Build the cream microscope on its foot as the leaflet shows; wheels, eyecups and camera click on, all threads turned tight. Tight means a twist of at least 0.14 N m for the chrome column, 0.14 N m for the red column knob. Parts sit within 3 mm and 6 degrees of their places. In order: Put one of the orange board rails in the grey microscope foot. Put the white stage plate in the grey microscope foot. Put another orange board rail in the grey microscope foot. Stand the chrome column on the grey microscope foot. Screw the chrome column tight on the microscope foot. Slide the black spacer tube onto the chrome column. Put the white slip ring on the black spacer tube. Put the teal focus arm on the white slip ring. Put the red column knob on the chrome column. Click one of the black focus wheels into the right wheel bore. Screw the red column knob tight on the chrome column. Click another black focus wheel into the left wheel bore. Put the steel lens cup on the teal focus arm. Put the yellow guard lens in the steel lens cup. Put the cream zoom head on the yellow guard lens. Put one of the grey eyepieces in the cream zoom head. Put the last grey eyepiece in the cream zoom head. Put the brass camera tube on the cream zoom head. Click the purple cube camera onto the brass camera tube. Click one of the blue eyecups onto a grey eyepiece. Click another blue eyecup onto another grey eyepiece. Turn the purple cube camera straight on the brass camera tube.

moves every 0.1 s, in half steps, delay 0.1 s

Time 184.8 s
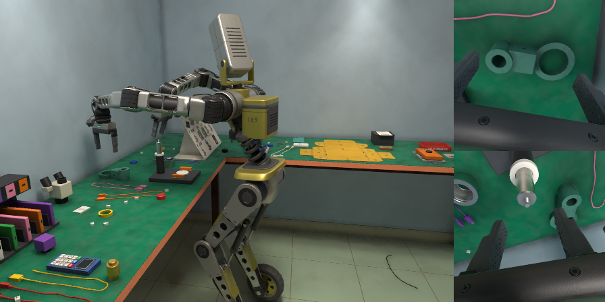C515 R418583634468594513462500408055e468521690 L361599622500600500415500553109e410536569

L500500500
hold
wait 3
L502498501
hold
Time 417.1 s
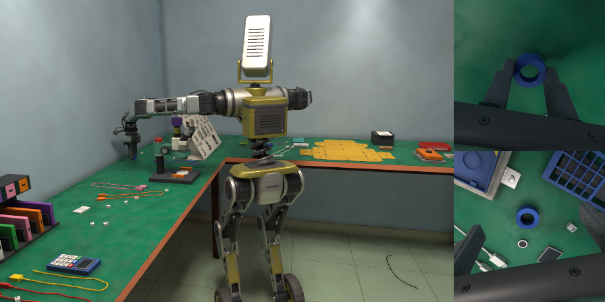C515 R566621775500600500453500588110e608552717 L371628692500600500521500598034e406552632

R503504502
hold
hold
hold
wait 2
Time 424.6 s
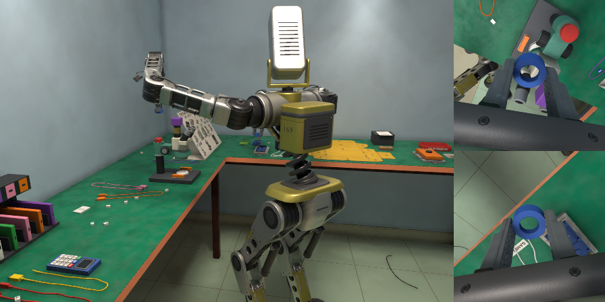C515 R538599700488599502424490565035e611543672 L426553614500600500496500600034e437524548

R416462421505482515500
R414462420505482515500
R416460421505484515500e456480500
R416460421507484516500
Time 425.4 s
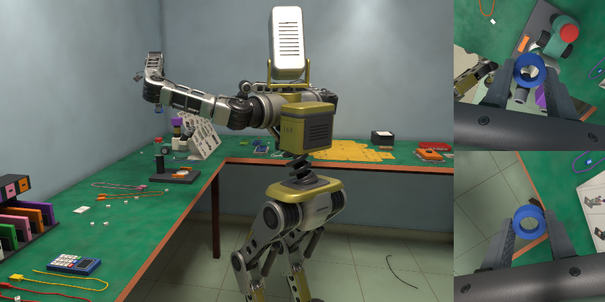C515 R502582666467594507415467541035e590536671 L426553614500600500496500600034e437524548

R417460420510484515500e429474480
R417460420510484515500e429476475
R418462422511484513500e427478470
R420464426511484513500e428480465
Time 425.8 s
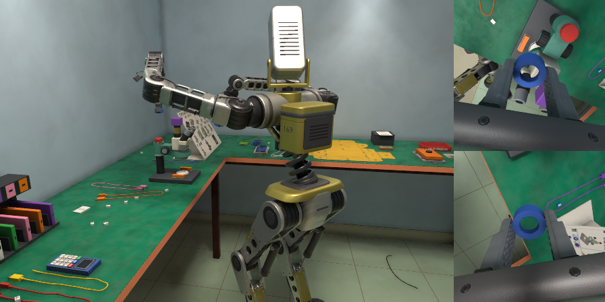C515 R484573649456589509415455528035e574531666 L426553614500600500496500600034e437524548

R425472434511486513500e433486464
R442496457507490508500e452496472
R460518481502496504500
R480518498
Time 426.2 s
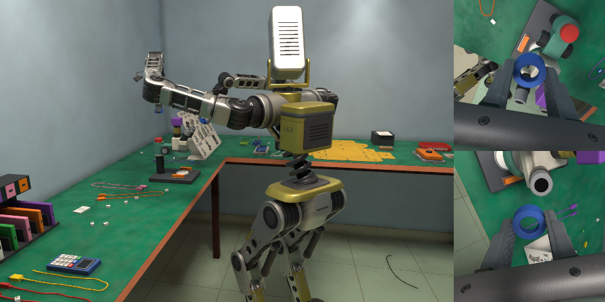C515 R470570637449586511416448517035e563530659 L426553614500600500496500600034e437524548

hold
hold
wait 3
R501502503
hold
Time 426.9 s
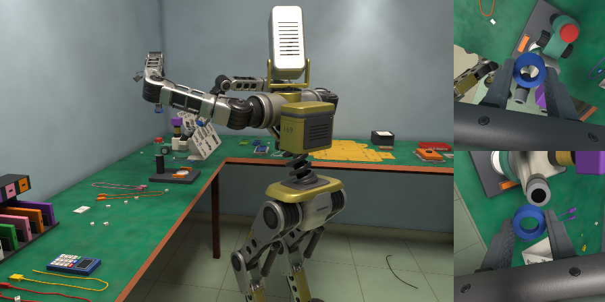C515 R468572637449585511417448517035e563530659 L426553614500600500496500600034e437524548

hold
hold
R483494486
R469490473
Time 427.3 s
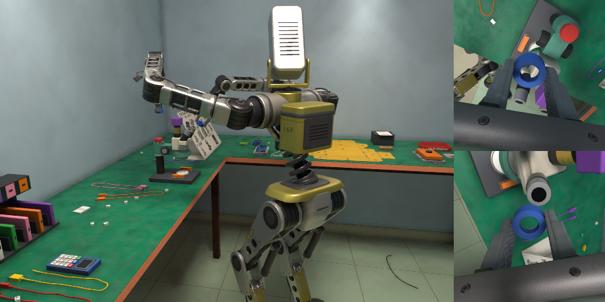C515 R467571636449585511417448518035e561530659 L426553614500600500496500600034e437524548

R470500476
R480510491499500502500
R491510499
hold
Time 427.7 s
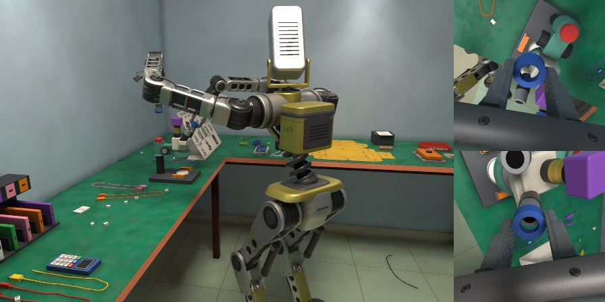C515 R463572633449585510417448518035e557531656 L426553614500600500496500600034e437524548

hold
R500500500
hold
R497502501
R496506500
R495508501
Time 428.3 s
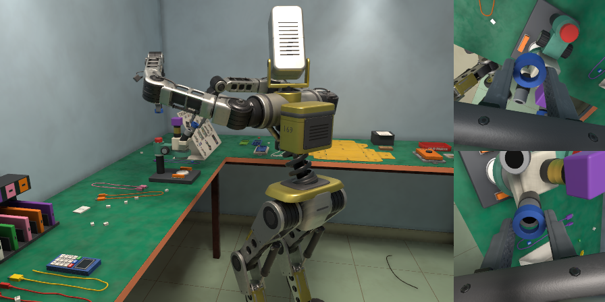C515 R462573633449585510417447518035e557532655 L426553614500600500496500600034e437524548

R495508501
R496506500
hold
hold
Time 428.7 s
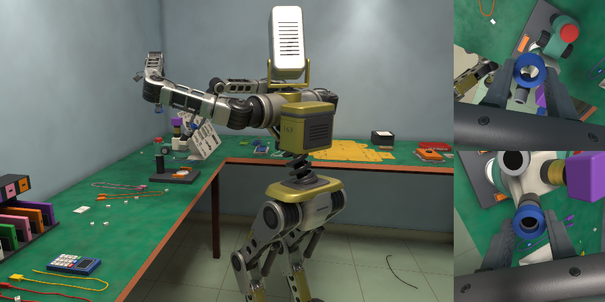C515 R461574633449585510417448518035e556532655 L426553614500600500496500600034e437524548

hold
hold
R498500499
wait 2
R496506500
R490514501
R487520502
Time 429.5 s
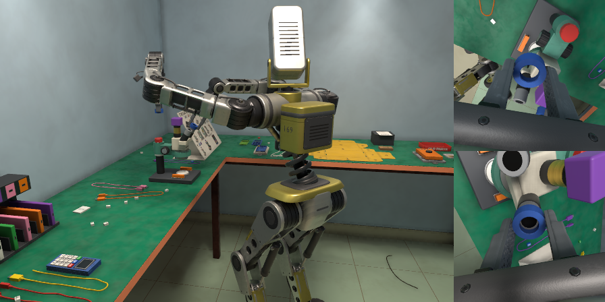C515 R461574633448585511417447518035e556533655 L427553614500600500496500600034e437524548

R487526502
R485534503
R480538502
R480538502
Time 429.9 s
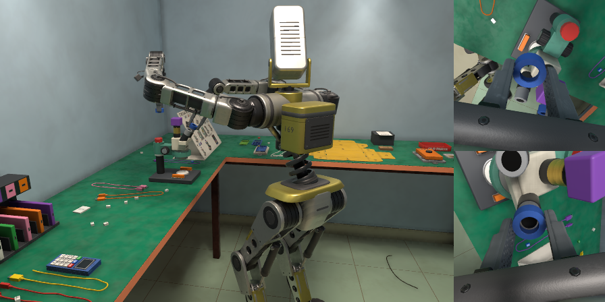C515 R460575634448585511417447518036e555533654 L427552614500600500496500600034e437524548

hold
hold
hold
R491520499
R497510498
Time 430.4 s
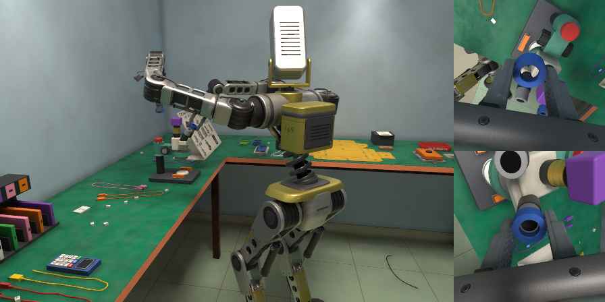C515 R460575634448585511417447518035e555534654 L427552614500600500496500600034e437524548

R501500498
R505492499
R505490499
hold
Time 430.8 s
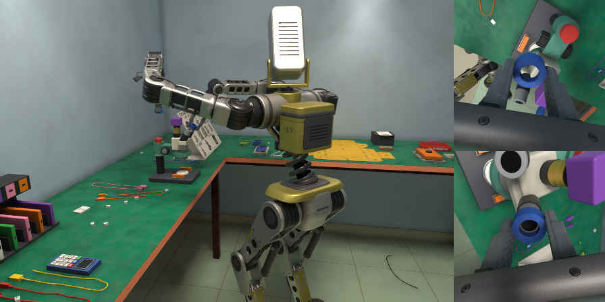C515 R460575633448585510417447518035e555533655 L426553614500600500496500600034e437524548

hold
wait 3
R502500501
hold
hold
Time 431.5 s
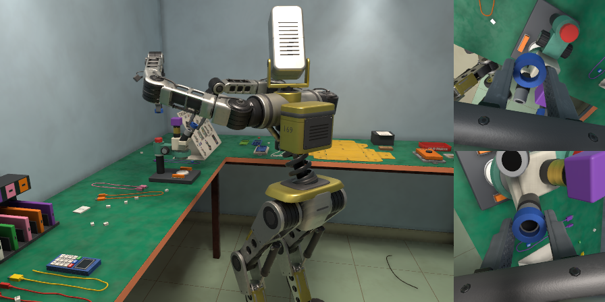C515 R461574633448585510417447518035e556533655 L426553614500600500496500600034e437524548

R497506501e499492497
R495510501e498496496
R497508501e495502497
hold
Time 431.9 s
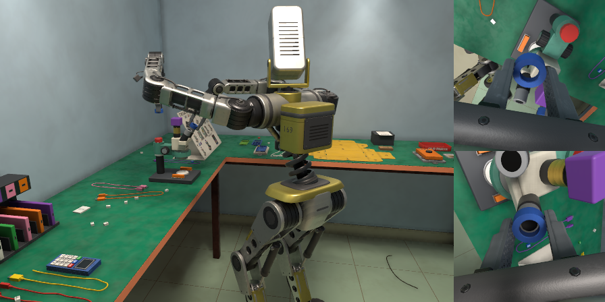C515 R460575634448585510417447518035e555533654 L426553614500600500496500600034e437524548

hold
hold
R500500500501500498513
hold
